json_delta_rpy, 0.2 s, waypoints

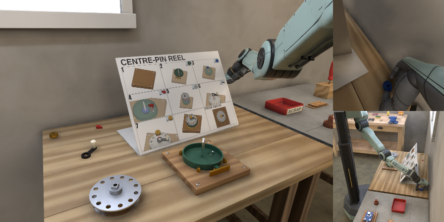R 577 -555 3, 2 0 -100, 100 3 2, 26, tips 22 25 128, 22 88 130, 8 53 89, -13 48 80. Base. Camera 122 365 365, 59 -72 -37, -77 -63 1

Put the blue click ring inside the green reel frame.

{"arm": {"position": {"x": -0.1, "y": -0.1, "z": -0.2}, "rotation": {"roll": 0.0, "pitch": 0.1, "yaw": 0.2}, "thumb": {"thumb_x": 0.0, "thumb_y": -0.2, "thumb_z": 0.1}, "index": {"index_x": -0.1, "index_y": 0.1, "index_z": -0.1}, "middle": {"middle_x": -0.1, "middle_y": 0.1, "middle_z": 0.1}, "ring": {"ring_x": 0.0, "ring_y": 0.1, "ring_z": -0.4}}}
